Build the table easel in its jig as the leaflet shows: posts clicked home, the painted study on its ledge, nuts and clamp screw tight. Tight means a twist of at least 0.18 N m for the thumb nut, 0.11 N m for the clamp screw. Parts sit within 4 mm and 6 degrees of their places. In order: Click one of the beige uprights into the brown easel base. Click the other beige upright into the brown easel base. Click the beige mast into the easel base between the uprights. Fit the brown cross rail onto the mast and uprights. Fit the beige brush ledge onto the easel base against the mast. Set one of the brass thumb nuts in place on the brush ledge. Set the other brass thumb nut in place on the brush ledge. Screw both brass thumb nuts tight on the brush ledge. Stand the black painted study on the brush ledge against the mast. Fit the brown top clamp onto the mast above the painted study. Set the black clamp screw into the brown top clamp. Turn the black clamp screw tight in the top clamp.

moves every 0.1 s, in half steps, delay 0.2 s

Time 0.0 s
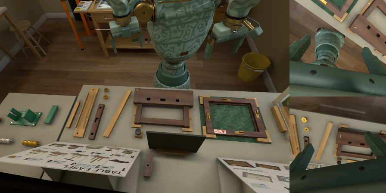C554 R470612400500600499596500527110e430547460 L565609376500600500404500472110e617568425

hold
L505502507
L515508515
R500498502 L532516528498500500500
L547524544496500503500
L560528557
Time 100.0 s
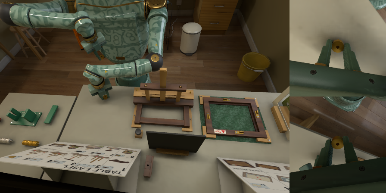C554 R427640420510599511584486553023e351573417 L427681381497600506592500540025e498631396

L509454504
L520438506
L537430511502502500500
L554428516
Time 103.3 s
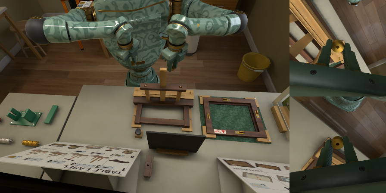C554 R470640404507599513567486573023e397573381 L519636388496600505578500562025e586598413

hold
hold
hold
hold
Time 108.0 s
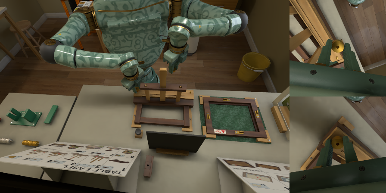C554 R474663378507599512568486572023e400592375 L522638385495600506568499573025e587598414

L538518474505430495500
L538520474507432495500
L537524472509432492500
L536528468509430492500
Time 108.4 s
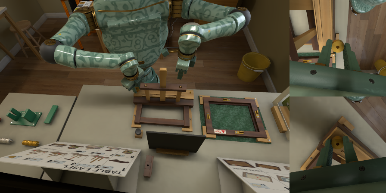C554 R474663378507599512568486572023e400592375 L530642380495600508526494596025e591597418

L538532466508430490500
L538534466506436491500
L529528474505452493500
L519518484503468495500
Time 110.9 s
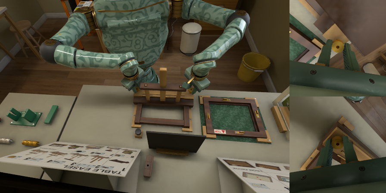C554 R474663378507599512568486572023e400592375 L543659371496599514450486586025e592601419

L500508502
L500510502
L501510504
L501510504
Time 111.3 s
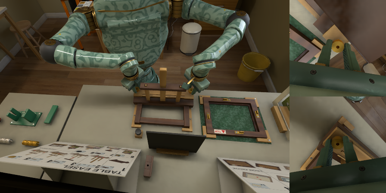C554 R474663378507599512568486572023e400592375 L543661371496599514450486586025e592602419

L499510504
L499508504
L499506504
L500498502
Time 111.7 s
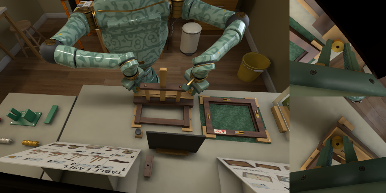C554 R474663378507599512568486572023e400592375 L543663371496599514450486586024e592603419

hold
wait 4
R500498502503546505507 L498498502499546506506
R498498502506592511500 L498498502496592513500
R498500502507614515500 L498498502495614515500
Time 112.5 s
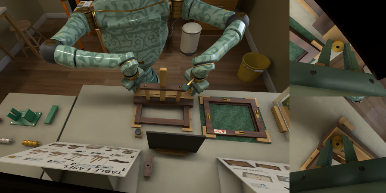C554 R474663378507599512570486570023e400592375 L543663371496599514453486587024e592603419

R498500502507600513510 L498498502495602513510
R500498502502524502500 L498498502498524502508
R500498500496440491500 L500500502502440491500
R500500500493394487500 L500500500505394485500
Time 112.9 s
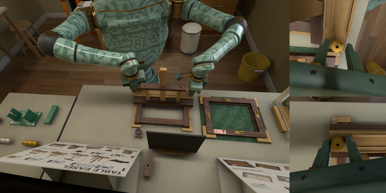C554 R474663378507599512599492508033e403585376 L543663372496599514521487597034e592608419

R500500500493384485500 L500498500505384485500
R502498500493384485500 L500498502503384483500
R500498500491384485500 L500498502505384483500
R500498502491384485500 L498498502505384485500
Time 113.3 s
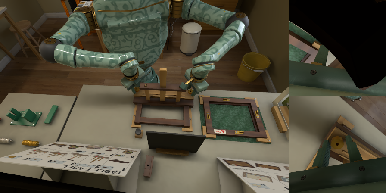C554 R474663378507599513568486572033e401591376 L543663371496599514450486586033e592604419

R500500502491400487487 L498498500504400487488
R500500502498478498500 L500500500501478496500
R498500500504560509500 L500500500498560509500
R498500500507606513500 L500500502495606515500
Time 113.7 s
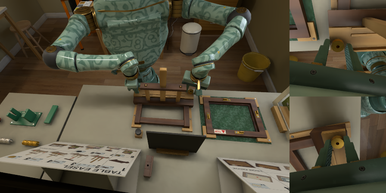C554 R474663378508599512502488599025e399599375 L543663372496599514405492530033e591598419

R498500500507616515500 L500498502495616517500
R498500502509618515500 L498498500495616515500
R498500502509616515500 L498498500495614517500
R498500502507616513500 L498498502495616517500
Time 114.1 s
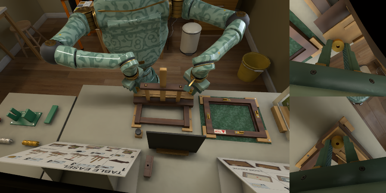C554 R474663378507599512575487564025e401591376 L544663371496599514460486590024e592604419

R498498502506600511510 L498498502497600515509
R498498502502522502508 L498498502498524502500
R500498502496440493500 L496498503502440491500
R500500502493394487500 L498498500503394485500
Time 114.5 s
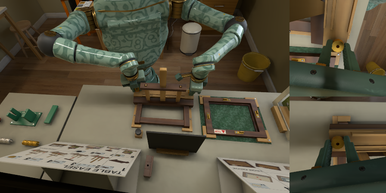C554 R474663378507599512599492507035e403584377 L543663371496599515521486597033e592608419

R500500500493384485500 L500500500505384483500
R500498500493384485500 L502500502505384483500
R500498500491384485500 L500498502505384483500
R500498502491384485500 L498498502503384483500
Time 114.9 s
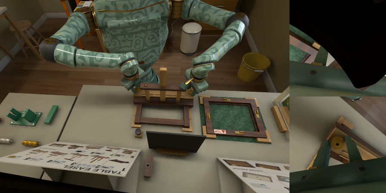C554 R474663378507599513568486572033e401591376 L543663372496599514450486586033e592604419

R500500502493400487488 L500500500503400485488
R500500502497478496500 L500500500502476498500
R500500500504560507500 L500498500498560509500
R500500500507606515500 L500498502495606515500
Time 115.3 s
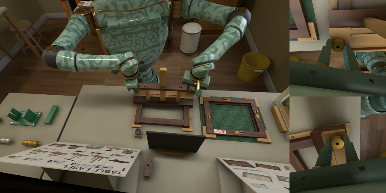C554 R474663378508599513502487599025e399599375 L543663372497599514405492530025e591598419

R498500500507616515495 L500498500495616517500
R498500502507616515500 L498498500495618517500
R498500502507616515500 L498498500495616517500
R498500502509616513500 L498498502495614515500
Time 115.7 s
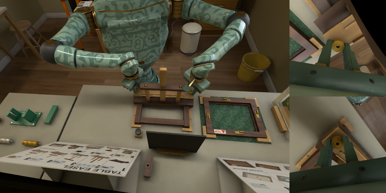C554 R474663378507599512568486572024e400593375 L544663371496599514450486586024e592602419

R498498502506600511510 L498498502495600513509
R498498502502524502509 L498498502499524504500
R500498502496440493500 L498498502502440491500
R500500500493394487500 L500500500503394485500
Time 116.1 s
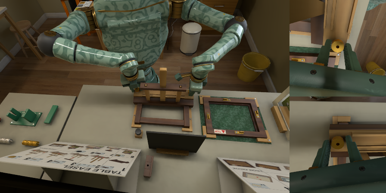C554 R474663378507599512599492507034e403584377 L543663371496599514521487597033e592608419

R500498500491384485500 L500500500505384483500
R502498502491382485500 L500500502505384483500
R500498502491384485500 L500498502505386483500
R500500500493386485500 L500498502503386485500
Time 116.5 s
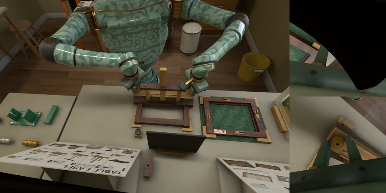C554 R474662378507599512568486572033e401591376 L543663371496599514450486585033e592604419

R500500500493392487500 L500498502503392485500
R500500500495430493500 L500500502502430489500
L500498500501472496500
R500498502e500508500
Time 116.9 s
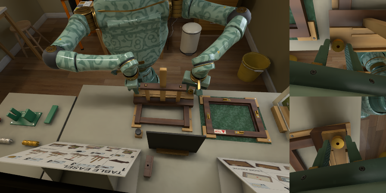C554 R474663378507599513496488599033e399599375 L543663372496599514403493525033e592598419

R500498502500500500500e500508500
L498500502
hold
R500500502500508500488 L500500500500508502488
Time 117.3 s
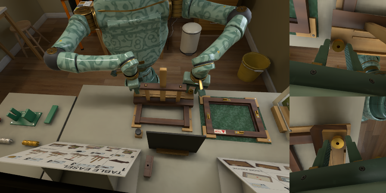C554 R474663378507599512491488599033e399601375 L543663372496599514402494520033e591597419

R500500502503546505500 L500498500499546506500
R498500500506588511500 L500498500496588513500
R498500500507612515500 L500498502495612517500
R498500500507616515500 L500498502495616517500
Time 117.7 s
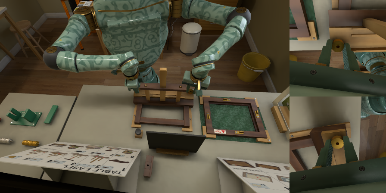C554 R474663378507599512522486596024e399598375 L543663372496599514414490549024e591599419

R498500502507616515500 L498500502495616515500
R498500502507616513500 L498500502495616515500
R498500502507616513500 L498498502495616517500
R498498502506600511510 L498498502497600515509
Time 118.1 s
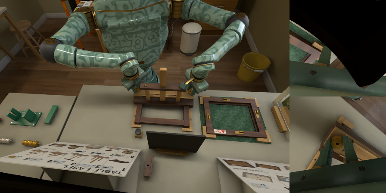C554 R474663378507599512582488556024e401591376 L544663371496599514469486594024e592604419

R498498502503524504509 L498498502499524504500
R500498502496440493500 L498500502502440491500
R500498502493394487500 L498500500503394485500
R500498502493384485500 L500500500505384483500
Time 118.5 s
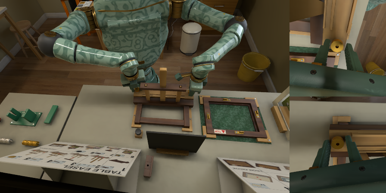C554 R474663378507599512595490528033e402587376 L543663372496599514500486599033e592607419

R500498500493384485500 L500498502505384483500
R500500500493384485500 L500498502505384483500
R500500500491384485500 L500498502503384483500
R500500502491400487488 L500498500504400487488
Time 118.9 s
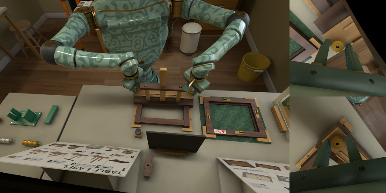C554 R474662378507599512551486585033e400593375 L543663372496599514433487573033e592602419

R500498502498476498500 L500498500502476498500
R500500500504560507500 L500498500498560509500
R500500500507606513500 L500498500495606515500
R500500500507616515500 L498500500495616517500
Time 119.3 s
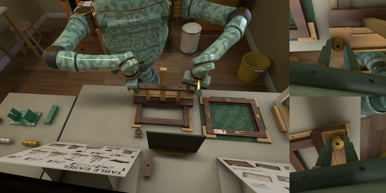C554 R474663378507599512513487598025e399599375 L543663372496599514409491540025e591598419

R498500502509616515500 L498500500495616517500
R498498502509616513500 L498500502495616517500
R498498502507616513500 L498498502495616517500
R498498502507600513510 L498498502495600513510
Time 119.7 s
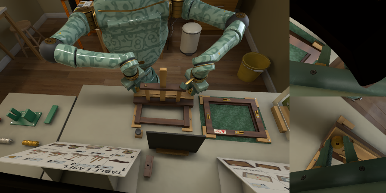C554 R474663378507599512582487556024e401591376 L544663371496599514469485594025e592604419

R500498502503524504509 L498498502498524502508
R500498500496440493500 L498500502502440491500
R500500500493394485500 L498500500503394485500
R500500500493384485500 L500500500505384483500
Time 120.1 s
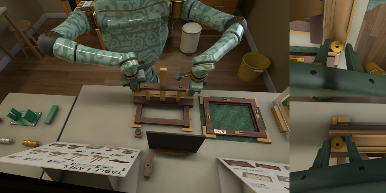C554 R474662378507599512595490528033e402586376 L543663372496599514500486599033e592606419

R500498502491384485500 L500498502505384483500
R500498500491384485500 L500498502503384485500
R500500502491384485500 L500498502503384485500
R500500502493400487488 L500500502504400487488
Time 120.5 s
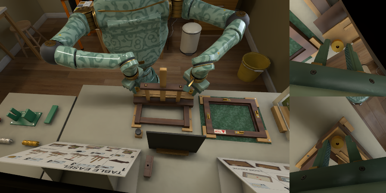C554 R474663378507599512551486585033e400593375 L543663372497599514433487573033e592602419

R500500500498476498500 L498500500501476496500
R500500500504560507500 L498498500498562509500
R500500500507606513500 L500498500497606515500
R498500500509618515500 L498498500497616517500
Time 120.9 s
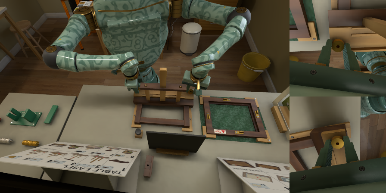C554 R474663378507599512513487598025e399599375 L543663372497599514409491540025e591598419

R498498500509618515500 L498500500495618517500
R498498502507616515500 L498500502495618517500
R498498502507616515500 L498498502495618517500
R498498502507600513510 L498498502497600515509
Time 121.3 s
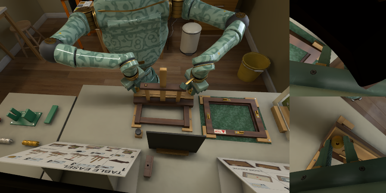C554 R474663378507599512582487556025e401591376 L544663371496599514469486594024e592603419

R498498502502524502508 L498498502499524504500
R500498502496440491500 L498500502500440492500
R500500500493394485500 L498500500503394485500
R500500500491384485500 L500500500505386483500
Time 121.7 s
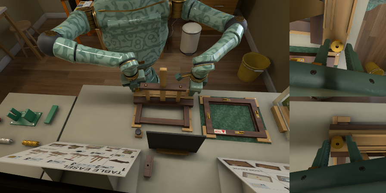C554 R474663378507599512598491519035e403584377 L543663372496599514509486599033e592608419

R500498502491384485500 L500498502505384483500
R500498502491384487500e491548496 L500498502505384485500
R500498502491384487500 L500498502503384485500
R502500500493392487500 L500500500503394485500
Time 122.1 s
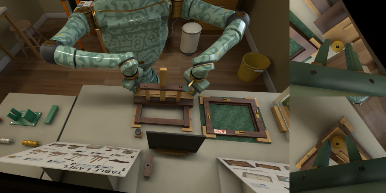C554 R474662378507599512551486585033e400593375 L543663372497599514433487573033e592602419

R500500500496432491500 L500498500502432489500
R500500500497474496500 L498498502501472496500
hold
R500498502500500500500
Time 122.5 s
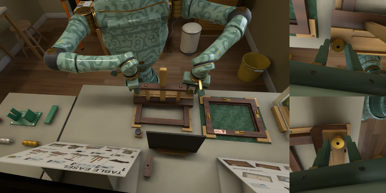C554 R474663378507599512492488599033e399601375 L543663371496599514402494521033e591597419

hold
hold
R500500500503546505488 L500498500499546506488
R500500500506592511500 L500498500496592513500
R498500502507614515500 L500500500495614517500
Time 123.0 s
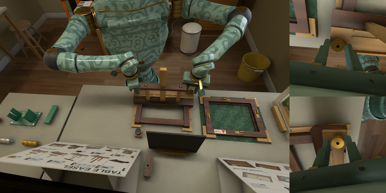C554 R474663378507599512491488599033e399601375 L543663372496599514402494520033e591597419

R498500500507616515500 L498500500495616517500
R498498502509616515500 L498500500497616517500
R498498502509616515500 L498500502495616517500
R498498502507616515500 L498498502495616517500
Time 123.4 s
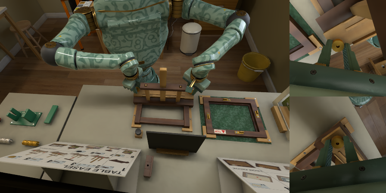C554 R474663378507599512568486572025e401591376 L543663371496599514450486586024e592604419

R498498502507600513510 L500498502495600513509
R500498502500522502508 L500498502498522502500
R500498502496440491500 L498498502502440491500
R500498500493394485500 L500500502503394485500
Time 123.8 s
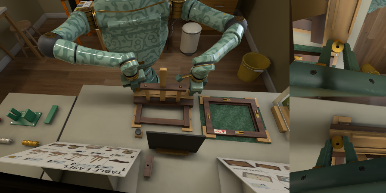C554 R474663378507599512599492511025e403585376 L543663371496599514518487598028e592608419

R500500500493384485500 L500500500505384483500
R500500500491382485500 L500500502505384483500
R500498502491384487500 L500498502505384483500
R500498502491386487500 L500498502503384483500
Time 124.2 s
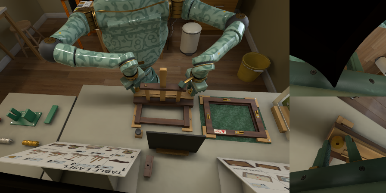C554 R474663378508599512575486564032e400592376 L543663372496599514459486590033e592604419

R500498502493400487488 L500498500504400487488
R500500500497476496500 L498500500502476498500
R500500500504560507500 L500498500498560509500
R500500500507606513500 L500498500495608515500
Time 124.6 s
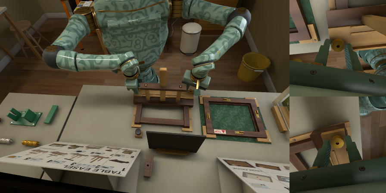C554 R474662378507599512505487599028e399599375 L543663372496599514406492534025e592598419

R498500500507616515500 L498498500495618517500
R498500502507616515500 L498498500495616517500
R498500502509616515500 L498498502495616517500
R498500502509616513500 L498498502495616517500
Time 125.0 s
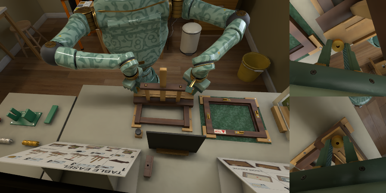C554 R474663378507599512560486579024e400593375 L544663372496599514441487580024e592602419

R498500502506600511510 L498498502496602513510
R498498502500524502509 L498498502498524502509
R500498502496440493500 L498498502502440491500
R500498502493394487500 L500500502503394485500
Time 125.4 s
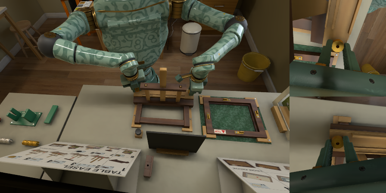C554 R474663378507599512599492511028e403585376 L543663371496599514517487598025e592608419

R500500500493384485500 L500500500505386483500
R500498500493384485500 L500498502505384483500
R500498500491384485500 L500498500503384485500
R502498502491384485500 L500500502503384485500
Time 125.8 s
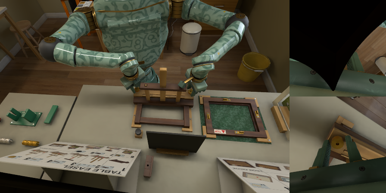C554 R474663378507599512575486564033e401591376 L543663372497599514460486590034e592604419

R502500502494400489488 L500500502504400487488
R500500500498476498500e500516500 L498498502501476496500
R498500500504560507500 L500498500498560509500
R498500500507606513500 L500498500497606515500
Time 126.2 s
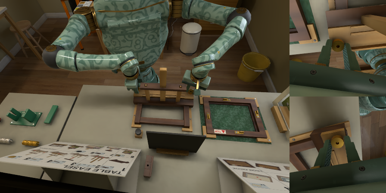C554 R474662378507599513505487599025e399599375 L543663372496599514406492534025e592598419

R498500500507616515500 L498498500495616517495
R498500502507618515500 L498498500495618517500
R498500502507618515500 L498498500495616517500
R498500502509616513500 L498498502495616515500
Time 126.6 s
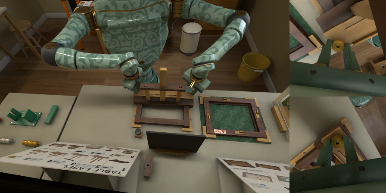C554 R474663378507599512560486579025e400594375 L544663372496599514441486580025e592602419

R498500502508600511510 L496498503495600515510
R498498502502524502508 L496498503499524504508
R500498502495440493500 L498498502500440492500
R500500502491394487500 L500498500503394485500
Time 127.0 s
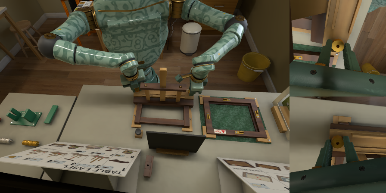C554 R474663378507599512599492508035e402586376 L543663372496599514521487597035e592608419

R500500500493384485500 L500500500505384483500
R500498500493384485500 L500500502505384483500
R500498500491384485500 L500498502505384483500
R500498502491384485500 L500498502503384485500
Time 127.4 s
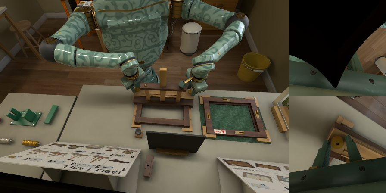C554 R474663378507599512575487564033e401592376 L543663372496599514459486590033e592603419

R502498502491392487500 L500498500503392485500
R500500500495432493500 L500500500502432491500
R500500500497474496500 L498498500501474496500
hold
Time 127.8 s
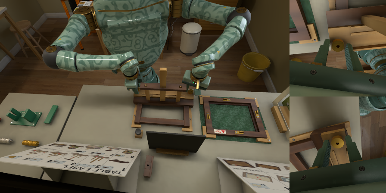C554 R474663378507599512503488599033e399600375 L543663372496599514405492532033e591598419

R500498502500500500500 L498498502500500500500
R500498502500508502488 L500500502500508502488
R500498500503546505500 L500500502499546506500
R500500500506588511500 L500498500496588513500
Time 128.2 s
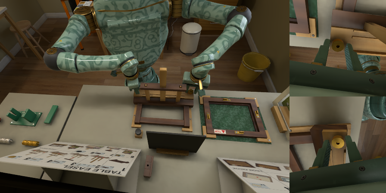C554 R474663378507599512491489599033e399601375 L543663372496599514402494520033e591597418

R498500500507612513500 L498498500495612517500
R498500500507616515495 L498498500495616517500
R498500502509616515500 L498498500495616517495
R498498502509614515500 L498498502495616517500
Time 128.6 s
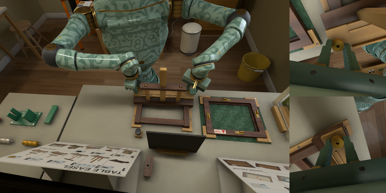C554 R474663378507599512542486590025e400596375 L543663372496599514426488566025e592601419

R498498502507616513500 L498498502495616517500
R498498502506602511510 L498498502495600515510
R498498502502524502508 L498500502498524502508
R500498502496438493500 L498500502502440491500
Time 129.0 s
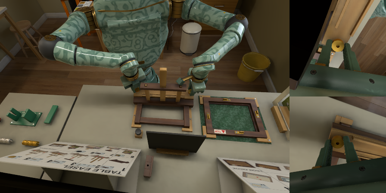C554 R474663378507599512595490528025e402587376 L544663371496599515500485599025e592606419

R500498500493394487500 L498498500503394485500
R500498500493384485500 L500498500503384483500
R500498502491384485500 L500500502505384483500
R500500502491384485500 L500500502505384485500
